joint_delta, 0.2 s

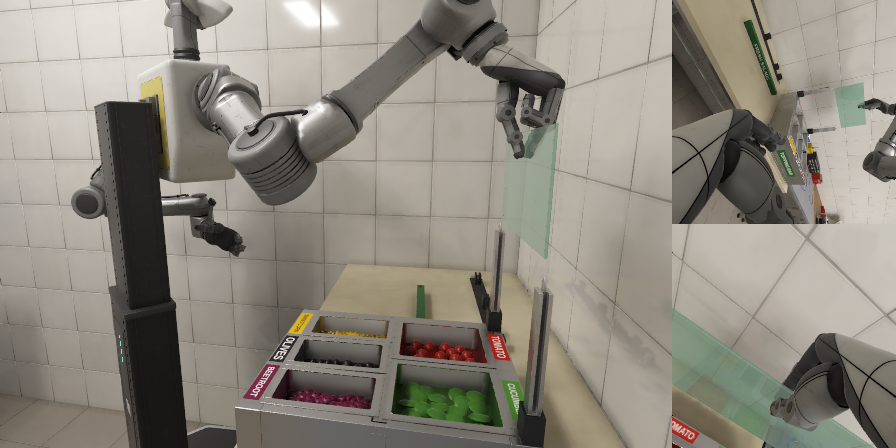R joints -26 66 60 109 53 -97 28, 284 -806 467, -3 -5 -100, 66 -75 2, 0, tips 17 43 134, 18 57 135, 7 49 68, -11 47 60. L joints -38 28 -33 138 87 -60 33, 99 -16 214, -55 -80 24, -68 59 43, 104, tips 9 10 133, 25 -112 135, 6 -113 135, -11 -113 131. Torso joints 904. Base. Camera -319 -1154 490, 58 79 -21, 81 -59 -1

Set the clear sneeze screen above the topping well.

R500486488505490512500500t503532484i506470484m500500500r500500500 Lt500500500i500500500m500500500 B500500500
